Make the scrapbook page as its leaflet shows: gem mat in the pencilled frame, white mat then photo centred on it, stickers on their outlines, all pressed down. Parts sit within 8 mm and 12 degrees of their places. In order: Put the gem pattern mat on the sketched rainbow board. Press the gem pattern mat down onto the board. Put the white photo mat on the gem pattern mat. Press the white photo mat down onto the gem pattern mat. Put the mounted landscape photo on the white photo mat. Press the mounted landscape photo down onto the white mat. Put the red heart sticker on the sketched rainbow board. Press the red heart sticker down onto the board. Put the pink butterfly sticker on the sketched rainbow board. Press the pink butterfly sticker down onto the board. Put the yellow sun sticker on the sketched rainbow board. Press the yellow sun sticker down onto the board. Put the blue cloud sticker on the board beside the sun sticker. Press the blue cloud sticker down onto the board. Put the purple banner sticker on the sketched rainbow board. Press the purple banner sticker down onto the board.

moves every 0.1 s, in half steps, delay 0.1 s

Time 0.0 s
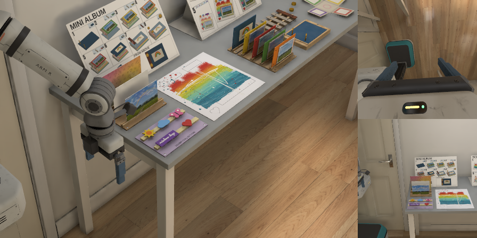C540 R456761508500600500572500430110e377653520

hold
B503500500
B509500500
B518500500
B527500500
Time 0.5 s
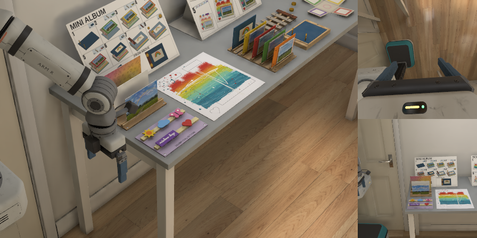C540 R459761511501600500572500430110e380653523

B534500500
B540500500
B546500500
B550500500
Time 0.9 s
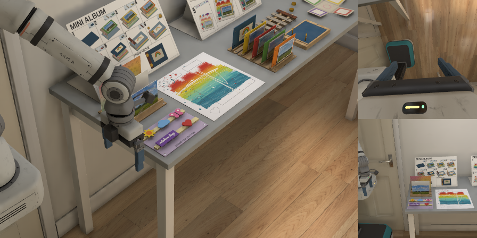C540 R471761523500600500572500430110e392653535

B551500500
B550500500
B548500500
B545500500
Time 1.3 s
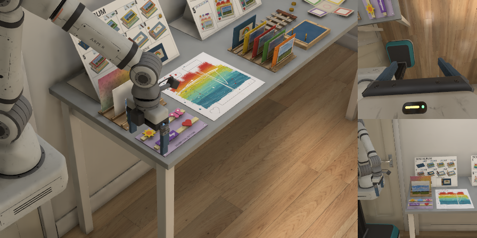C540 R486761538500600500572500430110e407653550

B540500500
B532500500
B524500500
B515500500
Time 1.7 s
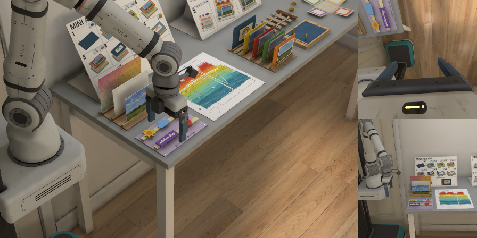C540 R496761548500600500572500430110e417653560

B507500500
hold
hold
hold
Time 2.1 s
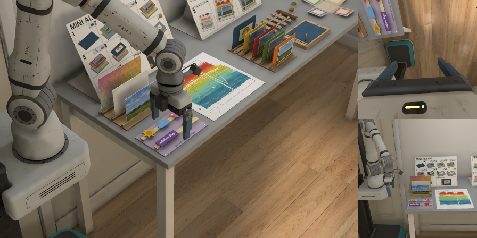C540 R497761549500600500572500430110e418653561

R493502519500500500497
R483504538500500500489
R471506566
R463508587500498500490
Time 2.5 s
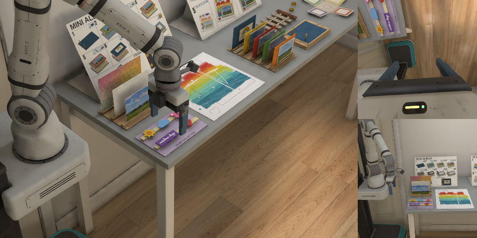C540 R494762557500600500571500430099e415652563

R458508600
R457508604500498500492
R456508601
R456510601502498501492
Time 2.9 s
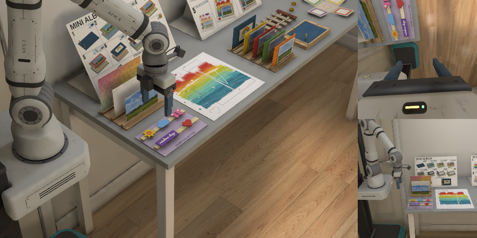C540 R484764579501600499572499431083e409651566

R457510602
R457510604502498501492
R457508604
R457508602502500501492
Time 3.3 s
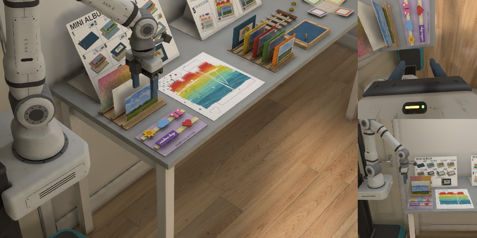C540 R475766601501600499573499432067e407651568

R459510603502500501500
R458510604502498501492
R457508604
R457508604502498501492
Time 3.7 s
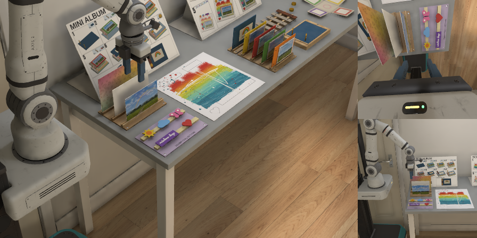C540 R465768623500600499574499432051e410652574

R458508604
R458510604502498501493
R458512600
R462516593
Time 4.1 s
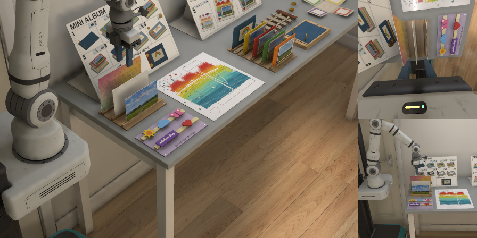C540 R456770645500600499574499433036e414654584

R475528563
R488536532
R497530510
R500520504
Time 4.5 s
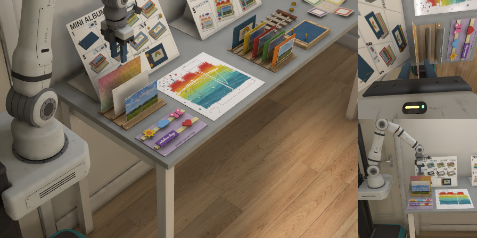C540 R452776654500600499575500433036e416656593

hold
R500502500
hold
hold
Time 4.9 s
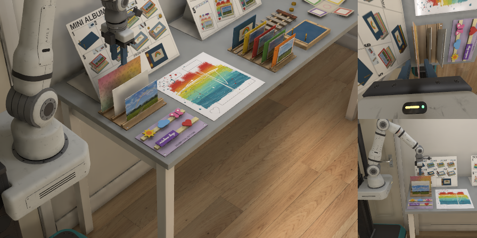C540 R452778654500600500575500433036e417657593

R502512501500498500495
R502526501500498500490
R502536501
R503540504500500500488
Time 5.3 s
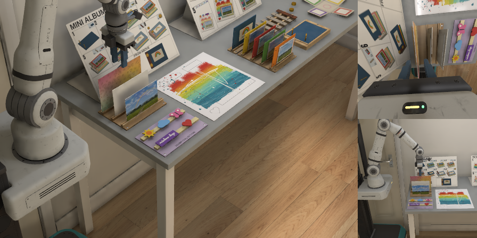C540 R452782654500600500575500434026e419658596

R503536504
R502528501
hold
hold
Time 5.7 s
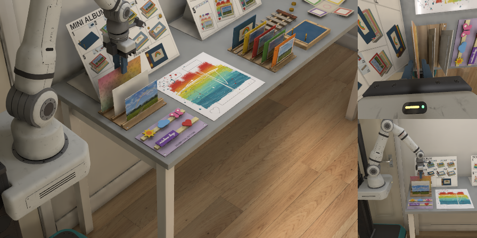C540 R453788654500600500575500434022e421660600

R500500500
R500500500500500500478
R500500500
hold
hold
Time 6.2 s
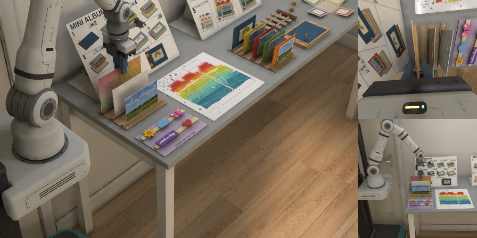C540 R453788654500600500575500434013e421660600

hold
hold
hold
hold
R500482500
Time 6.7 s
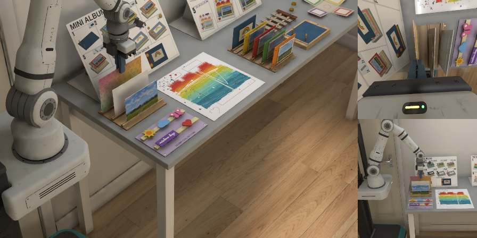C540 R453788654500600500575500434003e421660600

R504460502
R516438517
R533426537
R549430554
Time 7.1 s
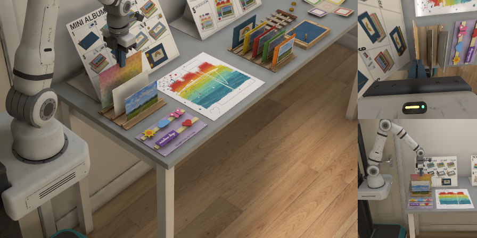C540 R455778657500600500575500434003e419658596

R560440567
R565446571
R564446573
R565446571
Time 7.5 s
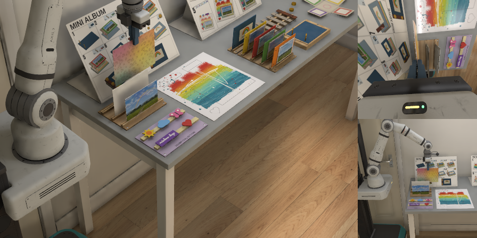C540 R468765671500600499575500434003e425662603

R568450570499500497500
R577464564496500494500
R589480554492500489500
R600506533487500482500
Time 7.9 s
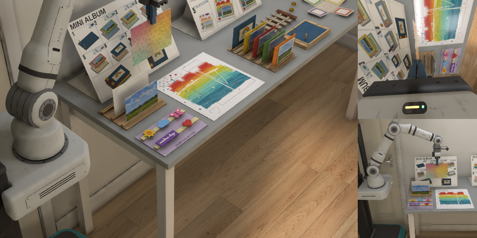C540 R484756686502600497575496434003e434671615

R605530515482500478500
R603548501480500474500
R600558492476500472500
R598560489476500472500
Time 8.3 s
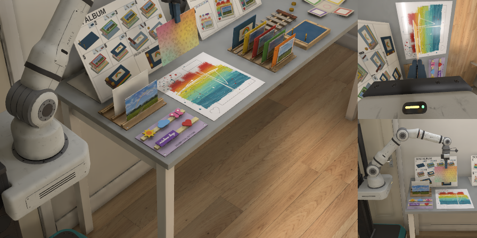C540 R506763689518597483573475436003e444685626

R598560489476500472500
R598560489479500471500
R596560488478500473500
R591560488478500473500
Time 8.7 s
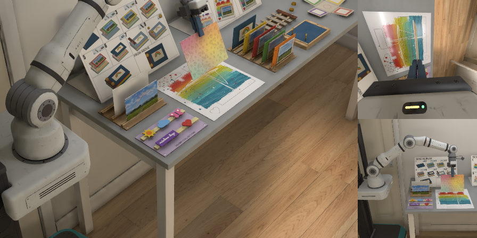C540 R527776686536587467565451442003e453703634

R580562489480500477500
R552556495488498485500
R523546498493498492500
R507532499
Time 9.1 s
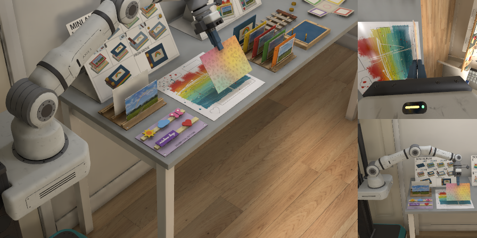C540 R541789685547577457558437449003e458718639

R500520500
hold
R498502499
hold
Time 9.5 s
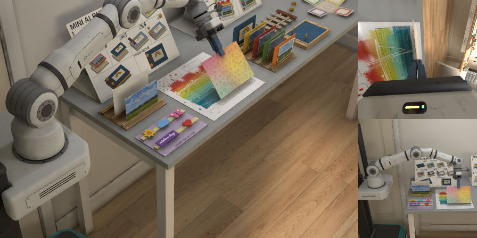C540 R541792685548577457557436449003e458719639

hold
R500506500
R498514499
R497520496
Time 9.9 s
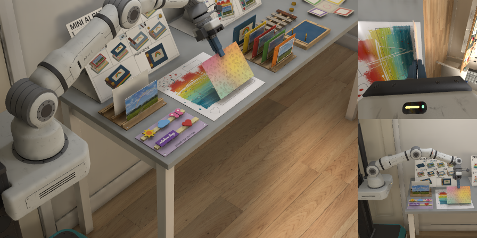C540 R541794685548577457558436449003e459720639

R497516496500498500540
R499508497500498500540
R500502500501500498540
R500500500501500498540
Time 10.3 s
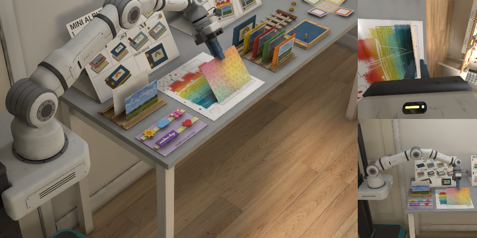C540 R541796684548577458558436450022e459720639

R500500500500500500540
R498498499500500500537
hold
hold
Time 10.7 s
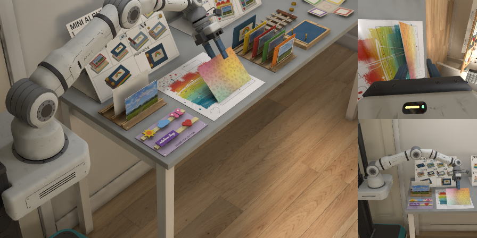C540 R541796684549576458557436450058e458720639

R500500500
hold
R500502500
R496514503501500503500
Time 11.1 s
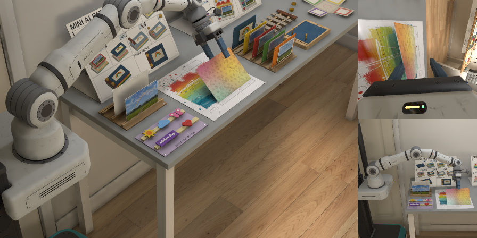C540 R541797684549576458557436450068e458720639

R491530509503500504500
R487544513506500505500
R482552513509500509500
R485550512510500512500
